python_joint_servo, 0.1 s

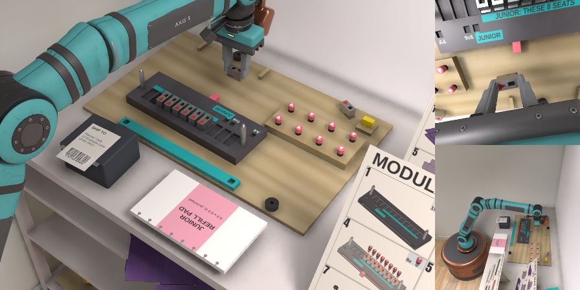R joints 9 26 69 0 85 -7, 908 -129 917, 0 0 -100, 2 100 0, 34. Camera -61 -721 1820, 59 39 -71, 55 -84 -1
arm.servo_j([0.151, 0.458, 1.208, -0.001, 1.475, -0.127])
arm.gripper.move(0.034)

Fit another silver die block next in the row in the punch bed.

arm.servo_j([0.105, 0.374, 1.334, 0.002, 1.434, 0.446])
arm.gripper.move(0.026)
